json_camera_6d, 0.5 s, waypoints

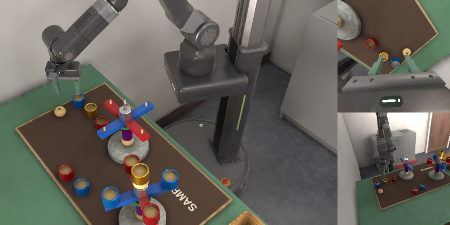R -363 -78 1395, -2 69 73, -100 -2 -1, 61. Base. Camera 1147, 2 -69 -73
{"arm": {"position": [-0.363, -0.078, 1.395], "rotation": [-0.006, 0.725, -0.688, -1.000, -0.017, -0.010], "gripper": 0.061}, "base": [0.000, 0.000, 0.000]}

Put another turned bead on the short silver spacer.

{"arm": {"position": [-0.430, -0.047, 1.487], "rotation": [-0.008, 0.727, -0.687, -1.000, -0.022, -0.011], "gripper": 0.061}, "base": [-0.001, 0.000, 0.000]}
